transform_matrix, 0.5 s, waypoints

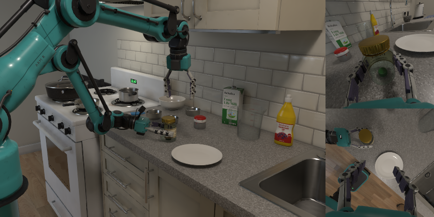R 741 -12 241, 15 9 -99, 52 -85 1, 85. L 789 105 45, 70 -70 -17, -71 -71 0, 68. Camera -8 -889 507, 58 77 -27, 80 -60 0
right matrix: 0.839 0.524 0.150 0.741 0.517 -0.852 0.085 -0.012 0.172 0.006 -0.985 0.241; gripper: 0.085
left matrix: 0.121 -0.706 0.697 0.789 -0.122 -0.708 -0.696 0.105 0.985 -0.001 -0.172 0.045; gripper: 0.068

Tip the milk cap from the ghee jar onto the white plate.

right matrix: 0.839 0.524 0.149 0.741 0.517 -0.852 0.085 -0.011 0.172 0.006 -0.985 0.240
left matrix: 0.122 -0.706 0.697 0.790 -0.123 -0.708 -0.696 0.106 0.985 -0.001 -0.173 0.081; gripper: 0.056
